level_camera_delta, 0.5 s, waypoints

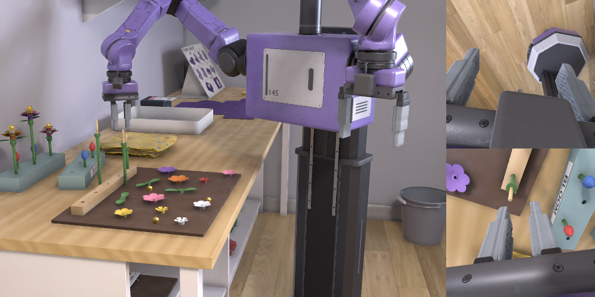R -287 327 1498, -1 100 1, -95 0 -31, 24. L 269 230 964, 0 100 0, -74 0 67, 94. Base. Camera 484, 0 26 97, 100 0 0

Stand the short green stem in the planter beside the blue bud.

R514507491499500499500 L500500500
